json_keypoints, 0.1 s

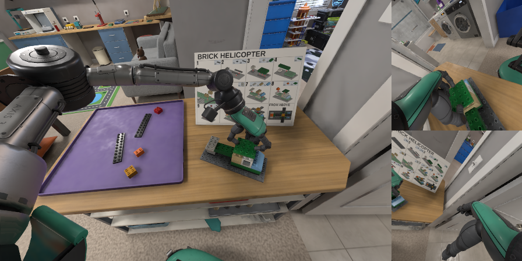R 390 -303 357, 0 0 -100, 100 -1 0, 96, tips 15 -12 123, 21 106 124, 4 106 125, -13 107 122, -28 104 102. L 484 12 89, -2 0 -100, 12 99 0, 30, tips 16 -16 108, 16 -78 108, 7 -45 63, -10 -42 56, -22 -42 51. Base. Camera 180 32 459, 63 30 -71, 36 -93 -8
{"right": {"points": [390.3, -303.6, 476.9, 332.0, -302.4, 357.1, 447.9, -303.7, 356.7], "thumb": [15.0, -12.0, 123.1], "index": [21.1, 105.7, 124.2], "middle": [4.0, 106.3, 125.3], "ring": [-12.5, 106.7, 121.6], "little": [-28.2, 104.4, 102.2]}, "left": {"points": [486.1, 11.5, 209.1, 487.3, 36.7, 89.1, 481.3, -13.2, 89.1], "thumb": [16.2, -16.2, 108.1], "index": [15.8, -77.5, 108.2], "middle": [6.7, -45.3, 62.9], "ring": [-9.9, -42.0, 56.1], "little": [-21.8, -42.0, 51.2]}, "base": [0.0, 0.0, 0.000]}

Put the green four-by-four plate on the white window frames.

{"right": {"points": [390.5, -303.3, 476.9, 332.1, -302.1, 357.1, 448.1, -303.5, 356.7]}, "left": {"points": [484.8, 12.9, 202.7, 486.2, 30.8, 82.8, 481.7, -3.6, 82.6], "thumb": [17.0, -27.7, 105.6], "index": [17.9, -66.7, 105.0], "middle": [6.7, -44.9, 62.7], "ring": [-10.0, -41.9, 56.2], "little": [-21.1, -41.1, 51.8]}, "base": [0.0, -0.1, 0.000]}
